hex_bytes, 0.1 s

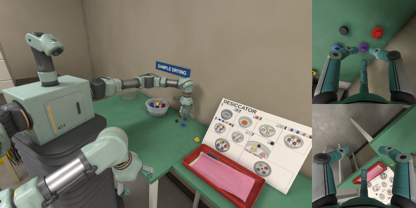R -60 481 379, 18 92 35, 44 -39 81, 80, tips 0 -48 147, 41 24 147, -42 24 147. L 237 563 1001, 5 100 4, -18 -3 98, 32, tips 0 24 147, 21 -12 146, -21 -12 146. Base. Camera 616, 1 44 90, 100 -3 0

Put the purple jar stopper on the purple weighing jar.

8008008008008008006F08008008008008008008008008007F47F480E800800800C5B800800800800800800800800800800800800
